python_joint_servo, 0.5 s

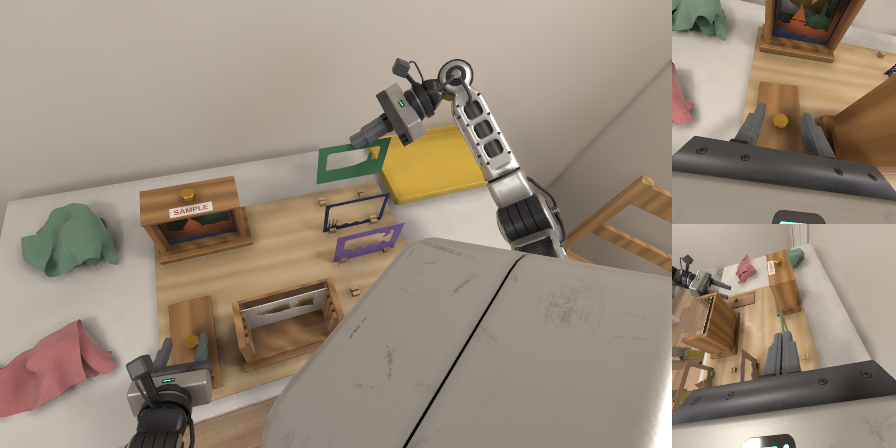R joints 73 40 -38 58 -73 91 -61, 583 -236 253, 18 81 -55, 98 -22 0, 0. L joints -7 37 -6 138 -152 64 14, 423 203 75, 77 -28 -57, -35 -94 0, 50. Torso joints 358. Base. Camera 185 101 737, 43 -34 -84, -50 -86 10
right.servo_j([1.271, 0.704, -0.659, 1.016, -1.267, 1.595, -1.059])
right.gripper.move(0.000)
left.servo_j([-0.123, 0.645, -0.098, 2.413, -2.649, 1.124, 0.243])
left.gripper.move(0.050)
torso.move(0.358)
base.move(0.000, 0.000, 0.000)

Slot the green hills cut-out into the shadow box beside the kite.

right.servo_j([1.158, 0.776, -0.608, 1.557, -1.268, 1.443, -0.654])
left.servo_j([-0.121, 0.646, -0.098, 2.415, -2.648, 1.127, 0.244])
